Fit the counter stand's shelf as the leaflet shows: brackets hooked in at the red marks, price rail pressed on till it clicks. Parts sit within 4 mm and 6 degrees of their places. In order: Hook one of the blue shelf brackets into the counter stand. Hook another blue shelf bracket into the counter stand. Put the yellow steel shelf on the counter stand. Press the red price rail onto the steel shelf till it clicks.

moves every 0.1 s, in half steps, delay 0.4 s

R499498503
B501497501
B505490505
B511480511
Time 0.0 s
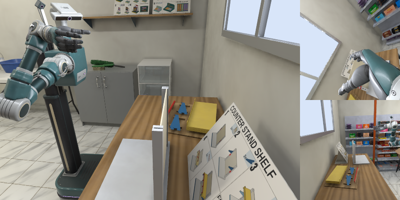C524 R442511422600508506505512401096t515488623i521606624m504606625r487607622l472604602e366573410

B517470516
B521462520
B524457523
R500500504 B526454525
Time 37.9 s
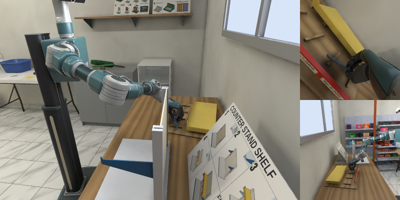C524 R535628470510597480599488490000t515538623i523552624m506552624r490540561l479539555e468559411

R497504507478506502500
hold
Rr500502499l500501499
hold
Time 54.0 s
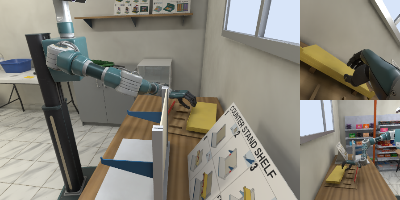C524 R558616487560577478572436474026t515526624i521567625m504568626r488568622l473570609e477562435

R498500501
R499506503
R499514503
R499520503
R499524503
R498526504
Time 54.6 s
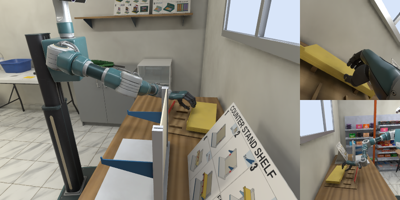C524 R558617487560577478572436474026t515526624i521567625m504568626r488568622l473570609e477563435

R498524504
R497520502
R498514501
hold
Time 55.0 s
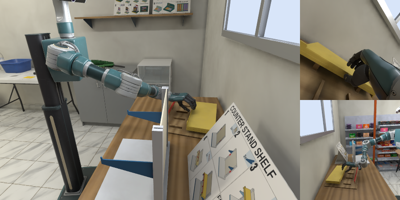C524 R558621488560577478572436474026t515526624i521567625m504568626r488568622l473570609e477564437

R498500501
hold
Rt500505500i500496500m500494500r500495500l500495500
hold
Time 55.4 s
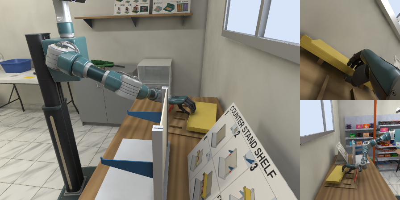C524 R558625488560577478572436474026t515526624i521567625m504568626r488568622l473570609e476567438

Ri500496500m500494500r500495500l500495500
Rt500504500i500495500m500494500r500495500l500495500
Rm500494500r500495500l500495500
Rt500504500i500495500m500494499r500494500l500495500
Rt500504500i500495500m500499499r500499499l500495500
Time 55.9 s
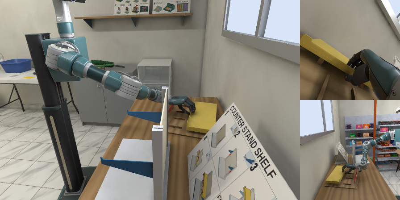C524 R558625488560577478572436474018t515530624i521564625m504563626r488563622l472566609e476567438

Rt500504500i500495500l500495500
Rt499504500r500501499l500495500
Rt499501500i500498499l500496500
Rt501513495i499491496m500496498r500498499l501498499
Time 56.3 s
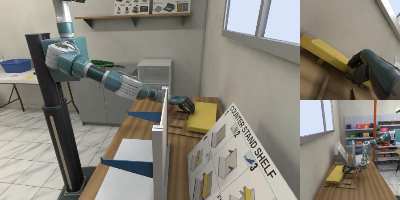C524 R558625488560577478572436474010t515534624i521559625m504558626r488559622l472560609e476567438

Rt503527488i499484493m501492497r500497499l501497499
Rt505536480i498479490m501490495r501496499l501496499
Rt505533481r501496499l501497499
Rt504532482m500489495r500495498l501496499
Rt504531483i496479490r500495498l500495499
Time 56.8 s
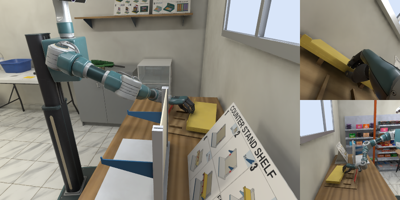C524 R558625488560577478573436475002t515539624i521556625m504557625r487559621l472556609e476567438

hold
hold
Rl501494498
R498498501
R497486502502502499500e506488501
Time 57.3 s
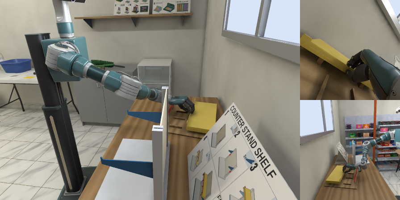C524 R558625488560577478573436475000t516541623i523555625m504556624r487559621l472556610e476567438

R497474502
R497460502502504496500
R496458500
R497466502
Ri499477489l500501500
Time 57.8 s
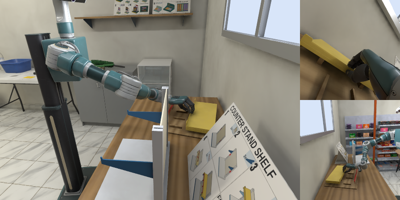C524 R558625488559578478573437475000t515541623i520555625m503556624r488558621l472555610e476566438

hold
hold
R497496502498500497500
hold
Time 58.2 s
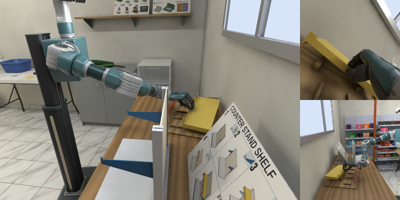C524 R558618488559577478573437473000t516541623i520556625m503555624r488556620l473551608e477563436

R497490502
R495482503
R492468503
R489456502
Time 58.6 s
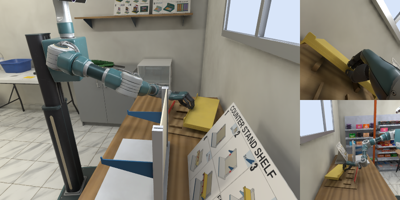C524 R558618488560577478572436473000t516541623i521556625m504555624r488557620l473552608e477563436

R489438502e505466482
R486426504e507462486
R483414506e506454480
R482408505e504458481
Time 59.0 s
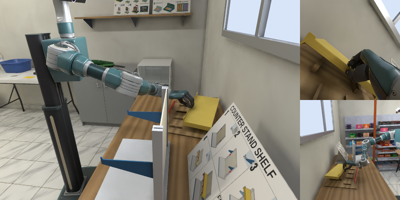C524 R557615488560577478572436473000t516541623i521556625m504555624r488557620l473552608e477562435

R482406505e505458485
R482408505e504458488
R483408506t503530484e503454486
R483408506e502456489
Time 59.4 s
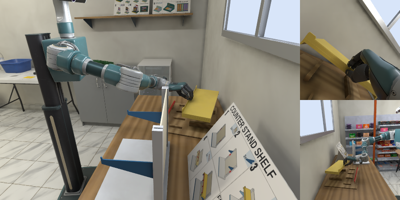C524 R555602488560577478572436473000t516541623i522556625m504555624r488557620l473552608e478555432

R482412505e501462490
R483418504e501460494
R486430504
R489446505
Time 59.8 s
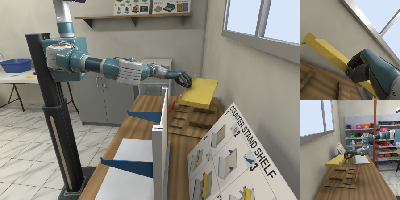C524 R552582489560577478572436473000t516541623i522556625m504555624r488557620l473552608e479544428

R491462504
R495474503
R497486502
hold
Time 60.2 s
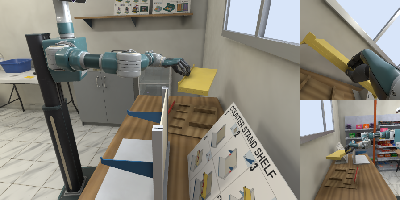C524 R550568489560577477572436473000t516541623i522556625m504555624r488557620l473552608e479538427

hold
R497496502
R497488502e500490500
R497476502t502530484r500498500l501499500e500478500
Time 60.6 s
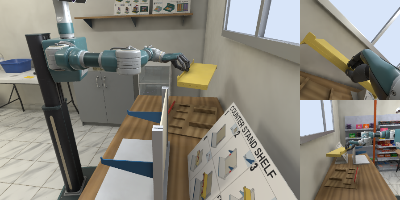C524 R549563489560577477572436473000t516541623i522556625m504555624r488557620l473552608e479536427

R495458503e499464498
R495448503e499454498
R497436502r500496499e499446498
R497440502e500448500
R497446502e500452500
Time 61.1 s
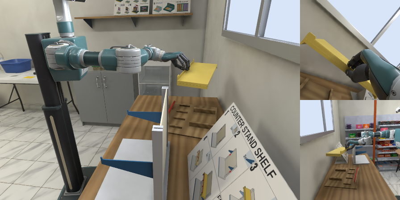C524 R549561489560577477572436473000t516541623i522556625m504555624r488557621l473552608e479534427

R498452504e500454500
R498450504t502529485r501495498l499500500e500454500
R497450502e500454500
R497450502e499456498
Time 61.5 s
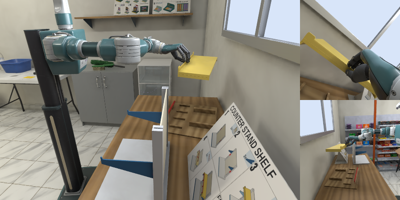C524 R549550489560577477572436473000t516541623i522556625m503555625r487557621l473551608e479524426

R497456502e502460499
R497460502e500464500
R497470502e500468500
R497482502e500478500
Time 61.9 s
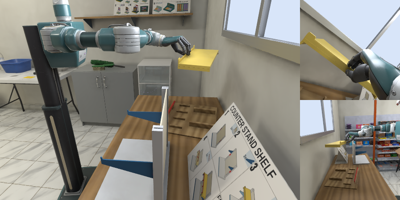C524 R549540489560577477572436473000t516541623i522556625m504555625r487556621l473551608e479512427

hold
hold
hold
hold
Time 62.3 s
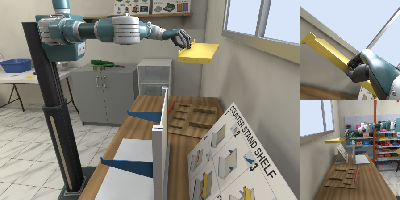C524 R549534489560577477572436473000t516541623i522556625m504555625r488556621l473551608e479507427

hold
B499502493
B499504478
R495496503 B498508460
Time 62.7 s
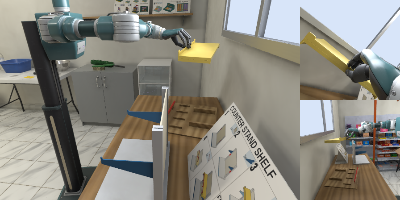C524 R549533489560577477572436473000t516541623i522556625m504555625r488556621l473551608e479505427

B498510445
B497513434
B497513427
B497514425
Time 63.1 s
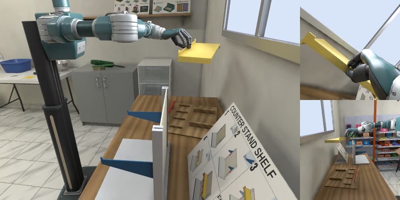C524 R548533485559577475571436471000t516541623i522555625m504555625r488556621l473551608e478505425

B497513428
Rt501528486 B497512435
B498510447
B499507462
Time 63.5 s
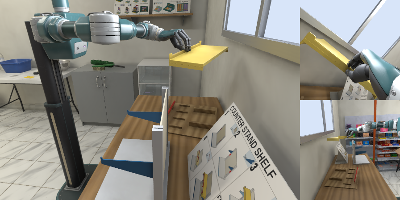C524 R541533456552577463563436456000t516541623i522556625m504555625r488556621l473551608e458505412

B499504480
hold
hold
hold
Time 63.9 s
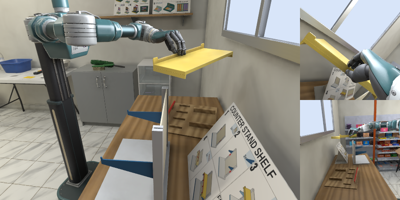C524 R532533437546577456556436448000t516541623i522555625m504555625r488556621l473551608e446505406

hold
hold
R491500501498498497500
R485502495497498495500
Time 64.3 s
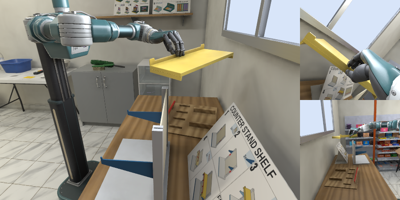C524 R531533434546577455555436446000t516541623i522555625m504555624r488556621l473551608e442505405

R475510487493496493500
R465512479491492489500
R453520468490488488500
R442524459489484486500e426514441
R433528451487480484500e408510435
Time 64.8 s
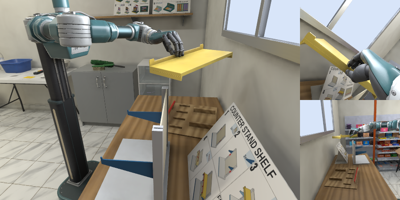C524 R530534434547576455555435447000t516541623i521555625m504555624r488556621l473551608e441506403

R428530447485476484500e391512435
R426528448486476485500e382510438
R424526449485476488500e377510449
R420524454488474489500e369508459
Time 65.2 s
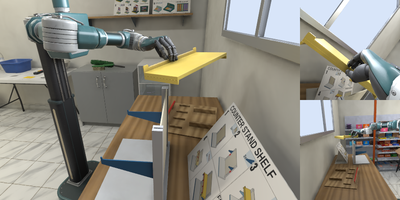C524 R521538426557569456554428457000t516541623i521555625m504555624r488556621l473551608e426509391

R415520457489474490500e360502467
R411520462493476493500
R409518466494478494500
R408518471495480496500
